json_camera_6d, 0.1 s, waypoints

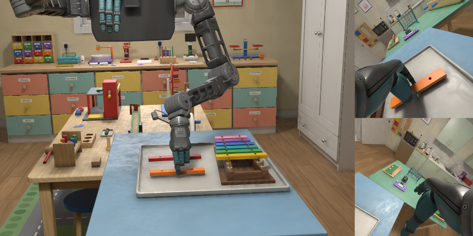R -170 -251 1268, 2 97 24, 6 24 -97, 96, tips 15 -12 123, 21 106 124, 4 106 125, -13 107 122. L 0 168 1503, 2 97 24, -9 -24 97, 11, tips 15 -28 124, 15 -64 126, 7 -44 66, -10 -41 58. Camera 555, -2 -97 -24
{"right": {"position": [-0.170, -0.251, 1.268], "rotation": [0.998, -0.036, 0.052, 0.059, 0.239, -0.969], "gripper": 0.096, "thumb": [0.015, -0.012, 0.123], "index": [0.021, 0.106, 0.124], "middle": [0.004, 0.106, 0.125], "ring": [-0.013, 0.107, 0.122]}, "left": {"position": [0.000, 0.168, 1.503], "rotation": [-0.996, 0.042, -0.085, -0.092, -0.237, 0.967], "gripper": 0.011, "thumb": [0.015, -0.028, 0.124], "index": [0.015, -0.064, 0.126], "middle": [0.007, -0.044, 0.066], "ring": [-0.010, -0.041, 0.058]}}

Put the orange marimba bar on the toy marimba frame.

{"right": {"position": [-0.169, -0.251, 1.268], "rotation": [0.998, -0.036, 0.052, 0.059, 0.238, -0.969], "gripper": 0.096, "thumb": [0.015, -0.012, 0.123], "index": [0.021, 0.106, 0.124], "middle": [0.004, 0.106, 0.125], "ring": [-0.013, 0.107, 0.122]}, "left": {"position": [0.008, 0.136, 1.495], "rotation": [-0.995, 0.048, -0.083, -0.092, -0.231, 0.969], "gripper": 0.000, "thumb": [0.016, -0.041, 0.121], "index": [0.017, -0.052, 0.122], "middle": [0.007, -0.044, 0.064], "ring": [-0.010, -0.042, 0.056]}}
